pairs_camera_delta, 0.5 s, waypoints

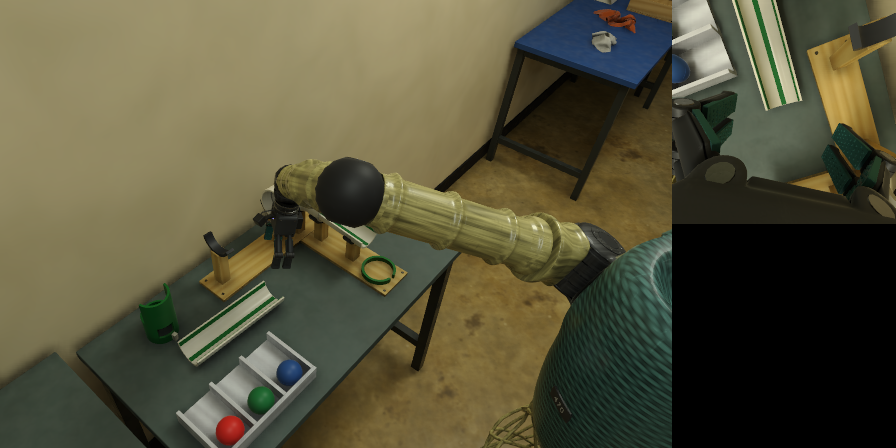R -162 79 1472, -22 80 56, -25 -60 76, 112. Base. Camera 1262, 5 -72 -69

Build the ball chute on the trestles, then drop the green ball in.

position x=-116 y=+144 z=-30 rotation rx=+3.2 ry=-29.2 rz=-15.4 | base forward=+0 left=+0 turn_left=+0.0
